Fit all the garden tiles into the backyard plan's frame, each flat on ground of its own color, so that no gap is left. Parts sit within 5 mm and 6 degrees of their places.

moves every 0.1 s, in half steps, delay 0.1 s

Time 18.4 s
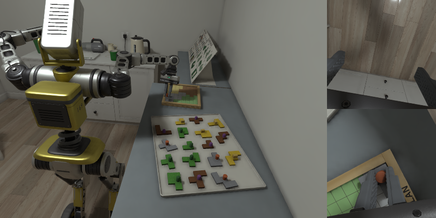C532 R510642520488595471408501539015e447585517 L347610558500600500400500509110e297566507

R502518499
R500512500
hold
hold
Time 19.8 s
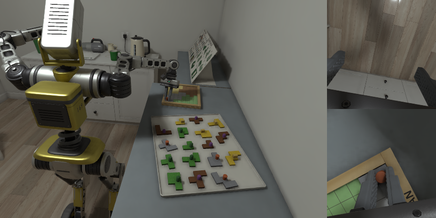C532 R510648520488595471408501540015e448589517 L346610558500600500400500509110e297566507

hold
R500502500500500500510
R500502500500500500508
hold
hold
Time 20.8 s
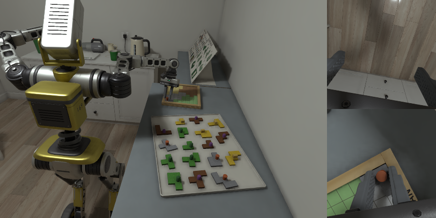C532 R510646520488595471408501540023e447587517 L347610558500600500400500509110e297566507

R516470466504486498500
R524482444506478499511
R529492420509470500500
R535500406511464499500
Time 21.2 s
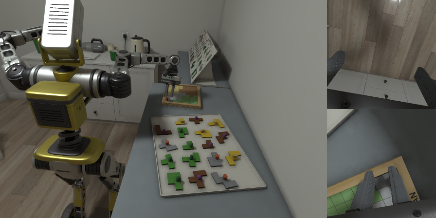C532 R513639512492596473405500530033e446584517 L347610558500600500400500509110e297566507

R534502399512460498500
R530500397512458498500e530476500
R525500397511458499500e538470499
R523500396510458501500
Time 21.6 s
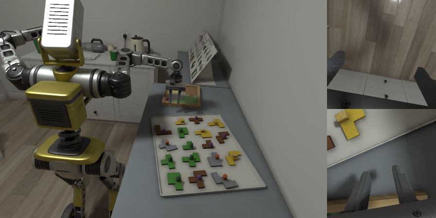C532 R520639491500598482400500502034e450580517 L347610558500600500400500510110e297566507

R521502397511456503500
R516502397511456503500
R513504395511456503500
R509508401511458503500
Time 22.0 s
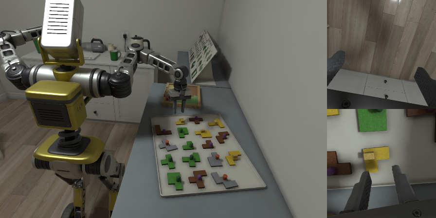C532 R525640468502600491405500470034e466573515 L347610558500600500400500509110e297566507

R506514412509462504500
R504516432507470505500
R501514456505480504500
R501512477501488502500
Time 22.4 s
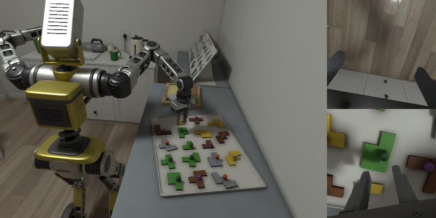C532 R526642449500600499416500446034e487569507 L347610558500600500400500509110e297566507

R500510491
R500506500
R500502500
hold
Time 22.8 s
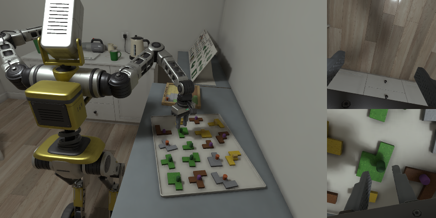C532 R526644446500600500419500441034e491569505 L346610558500600500400500509110e297566507

R500500500
hold
R502506499
R504514498500502500500
R504522498
R502528499500502500500
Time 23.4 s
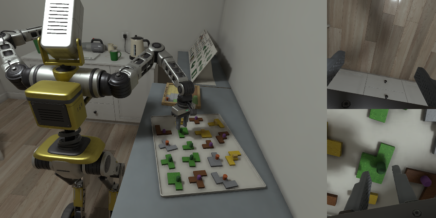C532 R527646445500600500419500442034e492570505 L347610558500600500400500509110e297566507

R500526500
R500520500
R500514500
hold
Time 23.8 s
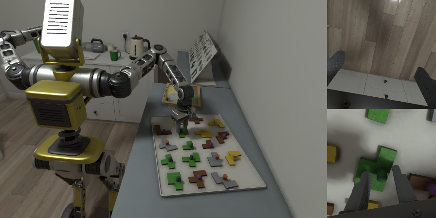C532 R527651445500600500418500442034e494572504 L347610558500600500400500510110e297566507

hold
R500500500500500500466
hold
hold
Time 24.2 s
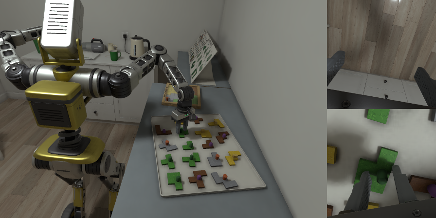C532 R527652445500600500418500442033e494572504 L347610558500600500400500509110e297566507

hold
hold
hold
R500484500
R500468500
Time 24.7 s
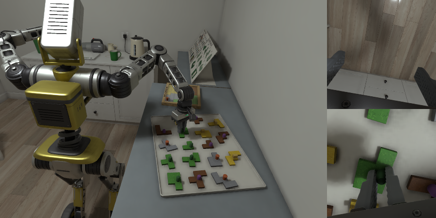C532 R527652445500600500418500442014e494572504 L347610558500600500400500509110e297566507

R499454503500498500500
R499446510500494500500
R501450531500484500500
R503462555500472500500
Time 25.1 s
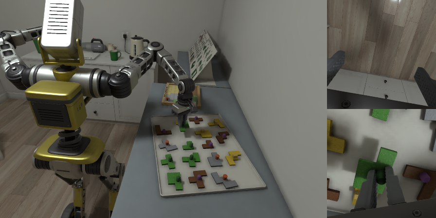C532 R527643446500600500419500441014e490568505 L347610558500600500400500509110e297566507

R506480581500458500500
R506494602500446500500
R505500613500438500500
R506502618501436502500
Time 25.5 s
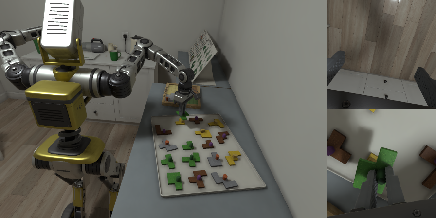C532 R528638463500600499441499419014e476567511 L347610558500600500400500509110e297566507

R507502620503436501500
R507500620502436499500
R506500618502436499500e463500504
R505500616501438502500e474500503
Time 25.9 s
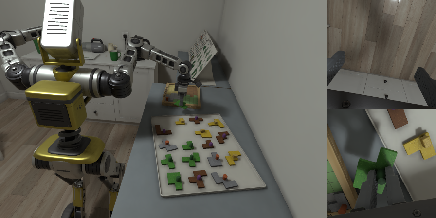C532 R529638493500600499493499400014e463568514 L347610558500600500400500510110e297566507

R506500606500444500500e488504502
R505502591500452500500
R503508564502466499500
R502514538502480499500
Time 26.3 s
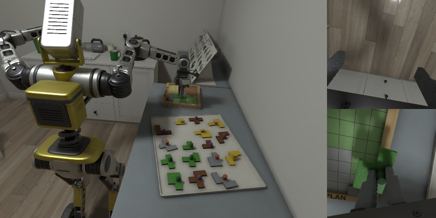C532 R530638514500600499532499405014e459569515 L347610558500600500400500509110e297566507

R502520517503492501500
R500524504
R500526500500500500500
R501524497
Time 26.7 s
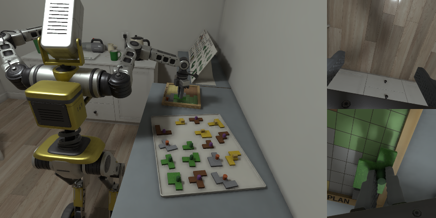C532 R530643518499600500538500408014e460571515 L347610558500600500400500509110e297566507

R502520499
R499514498
R500506500
R500502500
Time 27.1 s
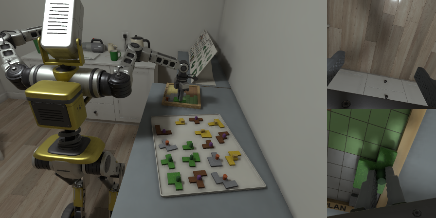C532 R530647518500600500538500407014e461574516 L347610558500600500400500509110e297566507

R500500500
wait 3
R499502503
R499504503
R498508501
